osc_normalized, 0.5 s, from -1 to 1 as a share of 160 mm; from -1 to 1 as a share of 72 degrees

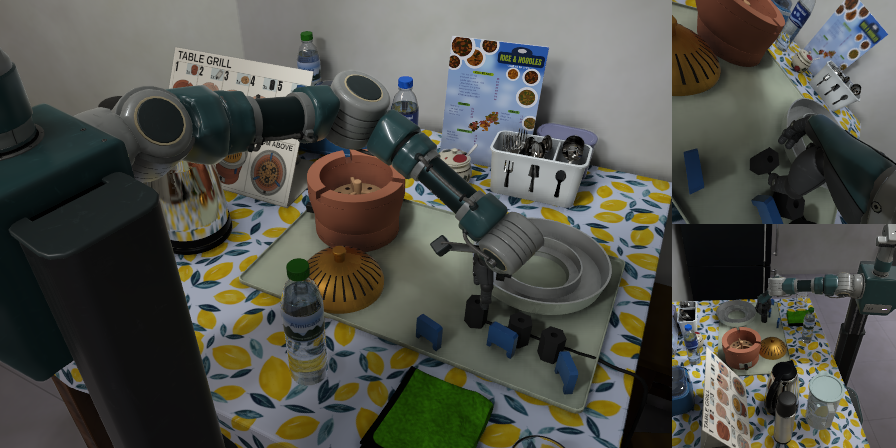R -242 -574 86, -1 0 -100, 53 -85 0, 47, tips 15 16 124, 24 78 126, 7 78 126, -10 40 66, -22 39 60. Base. Camera -560 183 845, 53 -60 -60, -77 -63 -4

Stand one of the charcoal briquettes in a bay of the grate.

[0.007, 0.001, -0.015, 0.000, 0.000, 0.000, 0.02, 0.000, 0.000, 0.000, 0.000, 0.000, 0.000, 0.000, 0.000, 0.000, 0.000, 0.000, 0.000, 0.000, 0.000, 0.000, 0.000, 0.000, 0.000]
